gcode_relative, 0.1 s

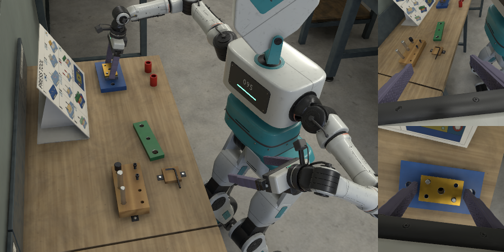R 351 -643 52, 21 -7 -97, -31 -95 0, 103. L 361 278 280, 9 -82 -57, -100 -5 -8, 128. Base. Camera 1033 856 1220, -45 -59 -68, -83 56 6

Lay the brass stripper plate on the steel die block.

T1 G91 G1 X0.0 Y0.0 Z0.0 A0.0 B0.0 C0.0 S103.6
